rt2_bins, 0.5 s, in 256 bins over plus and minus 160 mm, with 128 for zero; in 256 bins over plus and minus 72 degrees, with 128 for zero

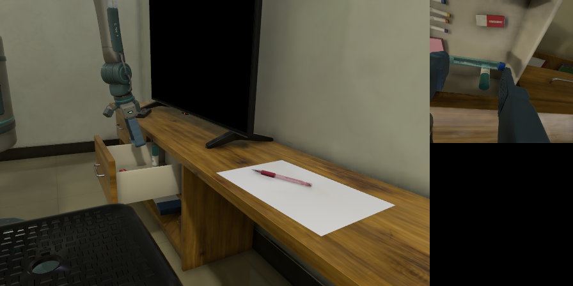R 220 518 429, 7 29 -95, -70 70 17, 75. Camera 807 -428 704, -27 93 -26, 96 28 3

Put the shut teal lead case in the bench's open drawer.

0 132 132 62 129 128 128 55
